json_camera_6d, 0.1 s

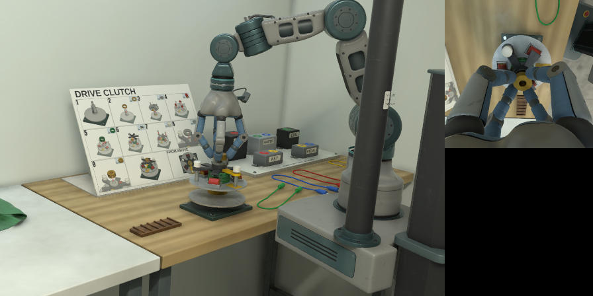R -12 10 1451, -7 97 23, 6 23 -97, 25, tips 0 -19 156, 29 0 157, 0 25 157, -16 0 157. Base. Camera 1315, 7 -97 -23
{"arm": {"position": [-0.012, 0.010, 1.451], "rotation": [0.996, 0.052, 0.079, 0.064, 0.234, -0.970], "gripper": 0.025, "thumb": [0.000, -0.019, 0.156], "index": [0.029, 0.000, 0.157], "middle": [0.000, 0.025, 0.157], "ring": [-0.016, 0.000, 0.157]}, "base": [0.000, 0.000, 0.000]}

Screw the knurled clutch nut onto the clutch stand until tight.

{"arm": {"position": [-0.010, 0.011, 1.455], "rotation": [0.928, 0.146, -0.342, -0.366, 0.189, -0.911], "gripper": 0.010, "thumb": [0.000, -0.006, 0.150], "index": [0.005, 0.001, 0.145], "middle": [0.000, 0.002, 0.145], "ring": [0.000, 0.001, 0.148]}, "base": [0.000, 0.000, 0.000]}
